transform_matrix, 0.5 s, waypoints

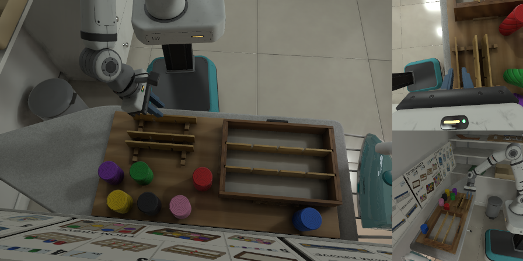R 532 -4 972, 4 42 -91, 99 -11 0, 20. Base. Camera 892 113 1649, -39 -2 -92, 3 100 -3
matrix: 0.106 0.993 0.044 0.532 0.899 -0.115 0.422 -0.004 0.424 -0.005 -0.905 0.972; gripper: 0.020
base: 0.000 0.000 0.000

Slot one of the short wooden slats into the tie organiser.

matrix: 0.106 0.993 0.045 0.531 0.900 -0.115 0.420 -0.004 0.423 -0.004 -0.906 0.922
